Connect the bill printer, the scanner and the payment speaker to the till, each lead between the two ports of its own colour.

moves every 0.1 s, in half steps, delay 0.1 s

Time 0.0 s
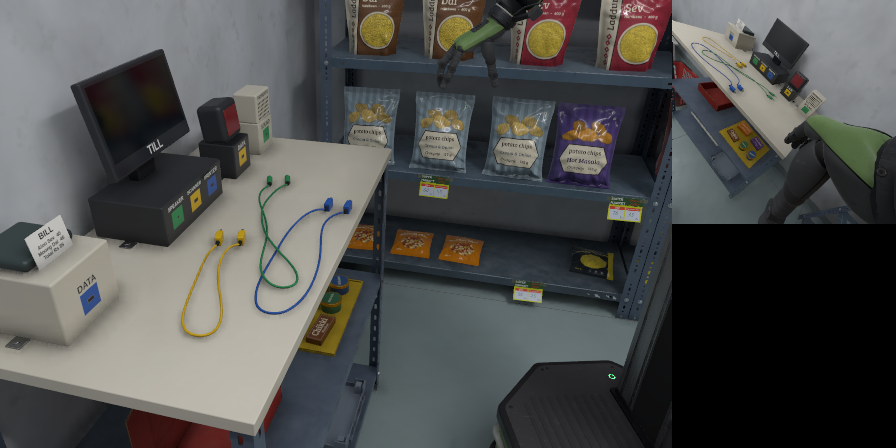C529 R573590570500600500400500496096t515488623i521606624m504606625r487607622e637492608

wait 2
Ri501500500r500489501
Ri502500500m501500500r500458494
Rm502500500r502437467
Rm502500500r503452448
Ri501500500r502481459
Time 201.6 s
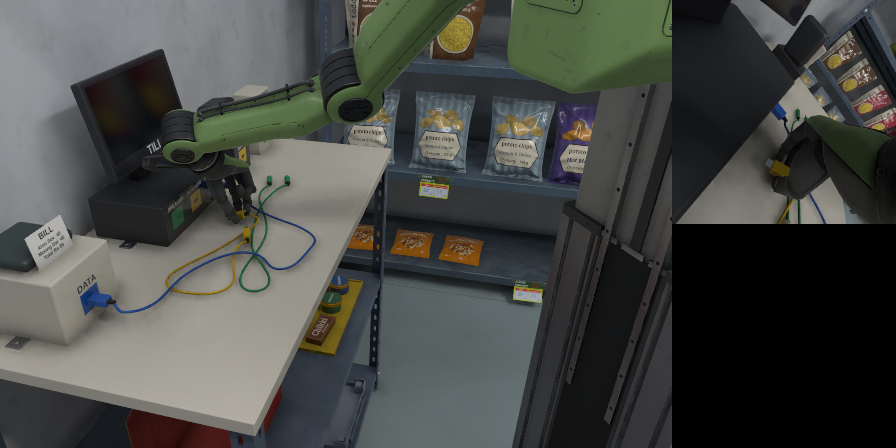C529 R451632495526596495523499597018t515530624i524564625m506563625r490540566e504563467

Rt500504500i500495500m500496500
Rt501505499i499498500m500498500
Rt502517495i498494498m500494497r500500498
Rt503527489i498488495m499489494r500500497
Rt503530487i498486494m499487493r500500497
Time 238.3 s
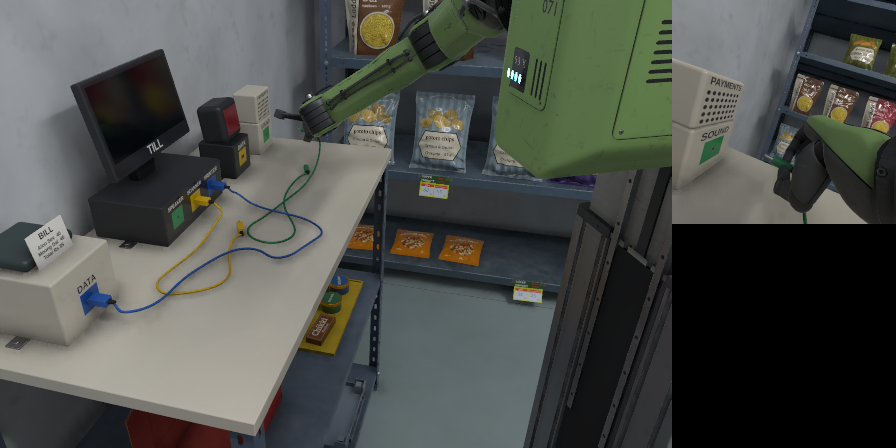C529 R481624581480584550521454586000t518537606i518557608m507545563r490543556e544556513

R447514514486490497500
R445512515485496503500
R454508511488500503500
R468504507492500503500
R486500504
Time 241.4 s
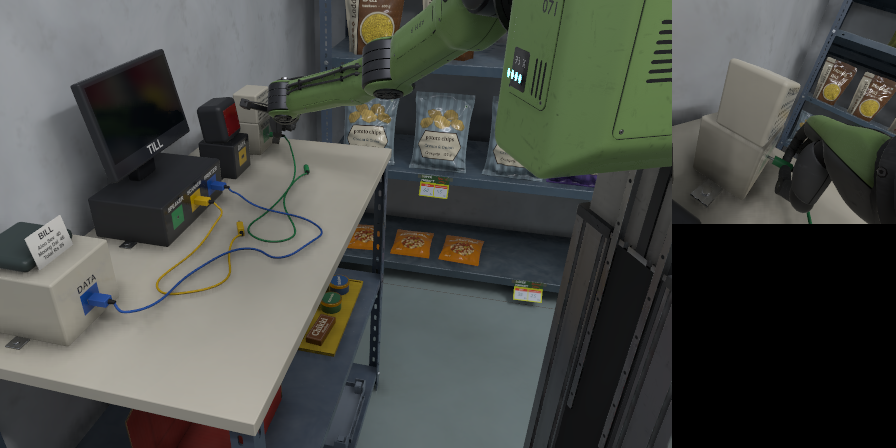C529 R462628585481593532516470594000t517538606i518557608m507545563r490543556e521565502

Rt505526480i508471474
hold
hold
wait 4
R489496498498498501500
R484496498
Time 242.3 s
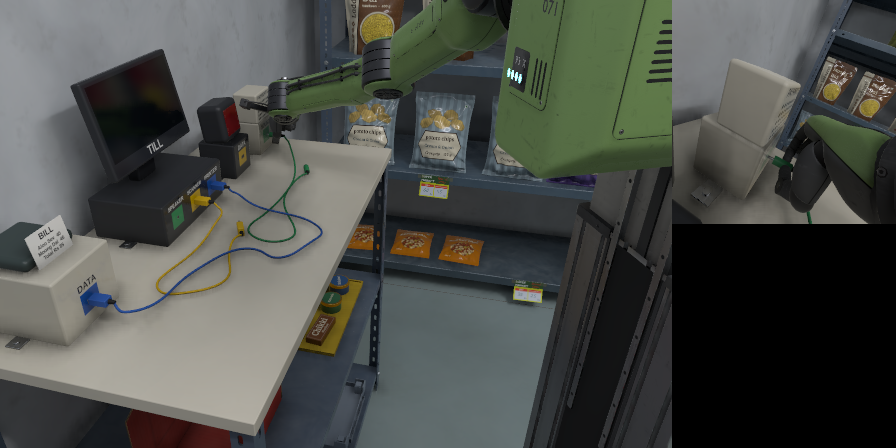C529 R462628585481593532516471594000t517538606i518557608m507545563r490543556e521565502

R484498498497498502500
R480496499495498503500
R477496498494498502500
R474496498494498502500
R471496500493498504500t506526479i507471476
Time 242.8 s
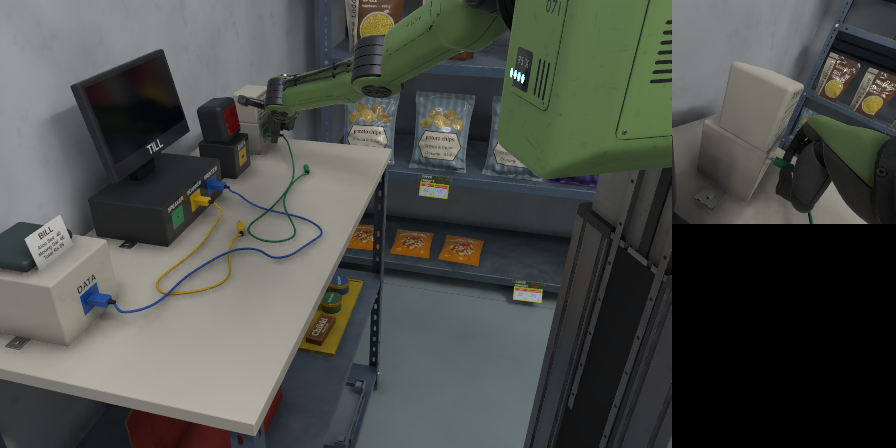C529 R461628586481594529516474595000t516538606i518558608m507545563r490543556e516564500

R468496499492498506500
R467496498491496504500
R469498497
R471498496497496502500
hold
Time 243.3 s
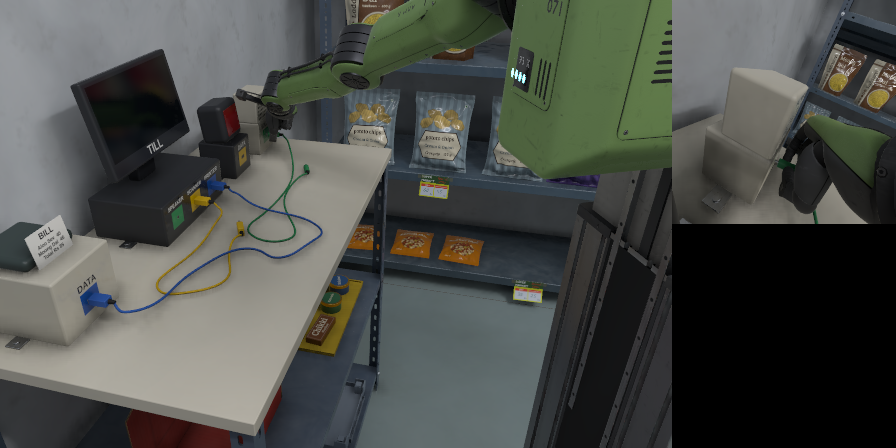C529 R459628586479595523517480597000t513538605i518558608m507545563r490543556e508559498

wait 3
R475498495
hold
R476498497501496502500
R483496499506496501500
R487496499509496499500
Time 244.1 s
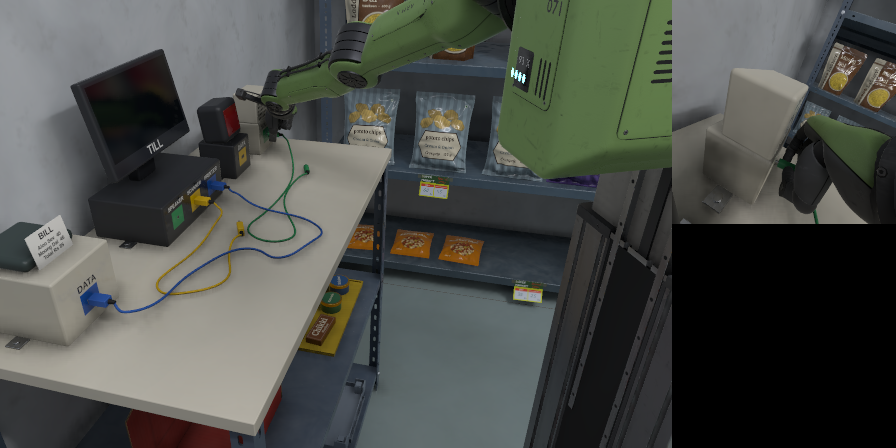C529 R459628586479595523518481597000t513538605i518558608m507545563r490543556e507559498

R492498498509496499500
R496500498508498497500
R501500497508498497500
R503500498
hold
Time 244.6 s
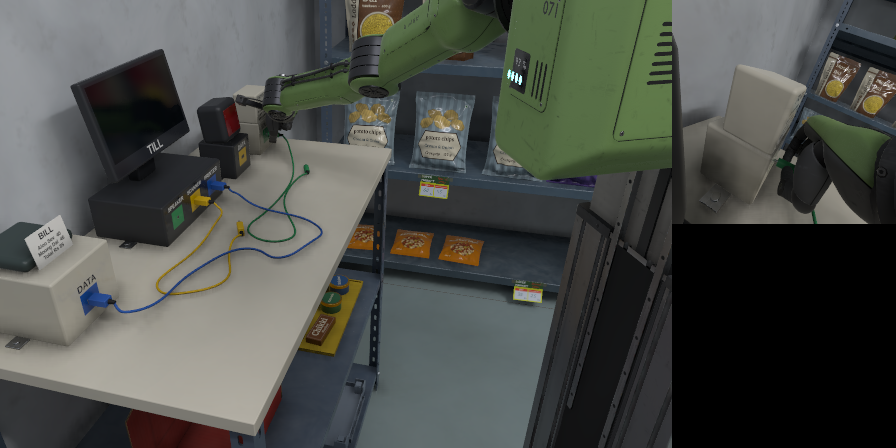C529 R460628586480593530517473595000t514538605i518558608m507545563r490543556e516564501

R502498499
hold
hold
Rt506526480i507472477
Rt503514492i503485491
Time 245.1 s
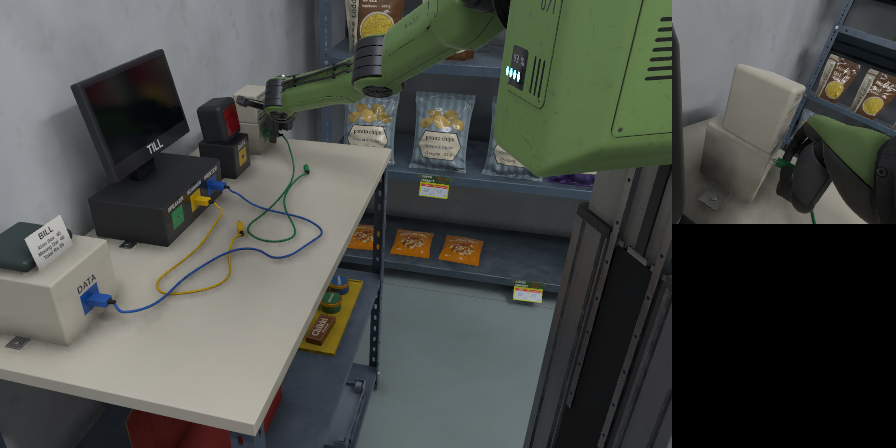C529 R460628586480593530516473595000t515538605i519558609m507545563r490543556e517564501

Rt499500500i500499500
Rt500499500i500502500
R502500499t500498499i500503500
Rt500497499i500504499
Rt500494501i499506499m500499503r500499503
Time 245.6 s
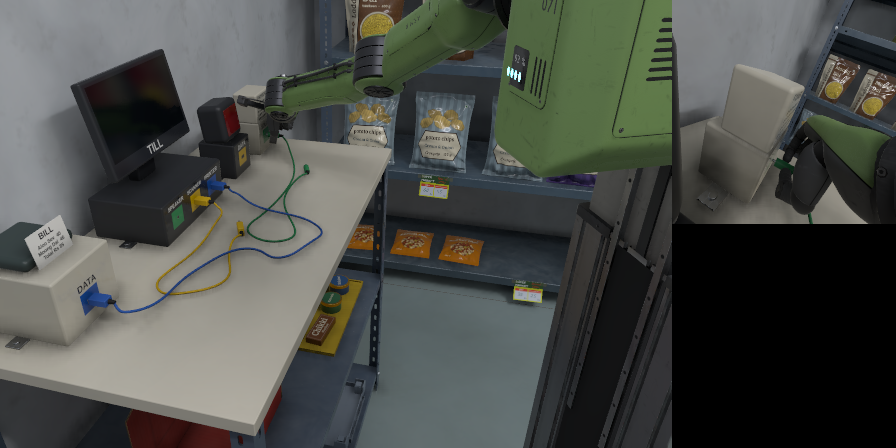C529 R460628586480593530516473595003t515535606i518560609m507545563r490543556e518564501

Rt501494501i499504499m500500506r500498506
Rt502497501m500500506r500497507
Rt502500500m500500506r500499506
Rm500499505r500500504
hold
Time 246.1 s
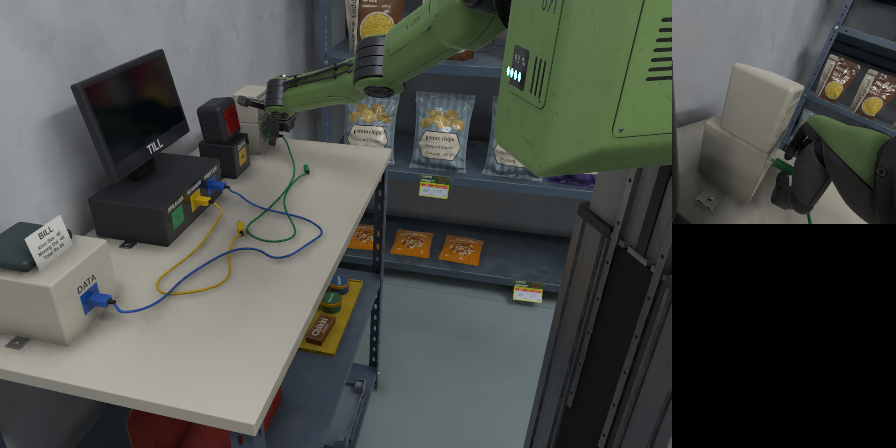C529 R461628586480593530516473595010t517529607i518565608m507544571r490540564e518564501

hold
R504500499502500499500m500500501r500500501
R512500499504500499500
R519500497509500499500
R529502493511500498500
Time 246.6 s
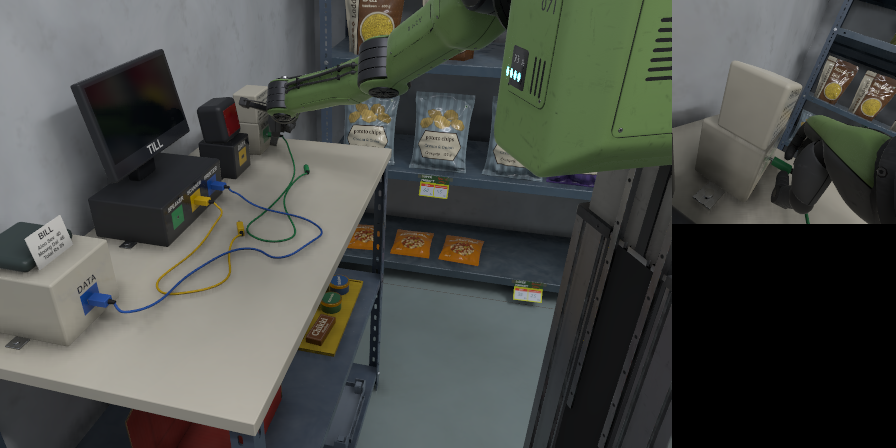C529 R462628586480593532516471594009t517530606i518565608m507544574r490540566e519564502

R526502492508500497500
hold
hold
hold
hold
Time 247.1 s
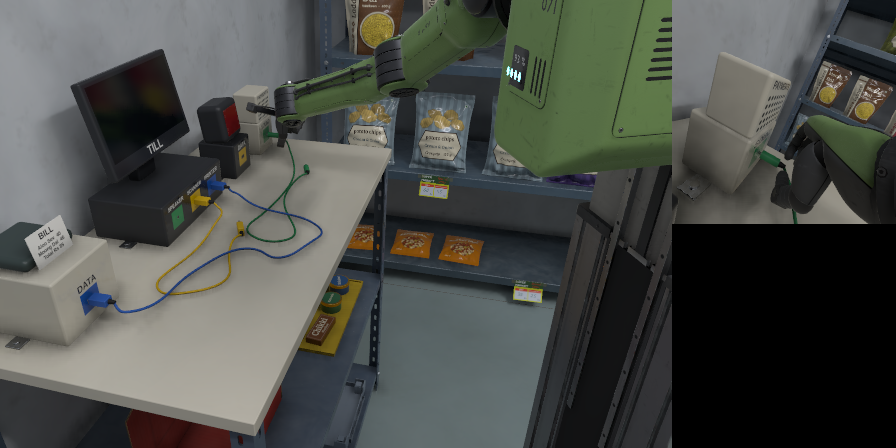C529 R466628585482591536515467593009t518530607i518565608m507544574r490540566e527565504

hold
hold
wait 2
R499502498498508504500
R498502497496514508500
R496502498
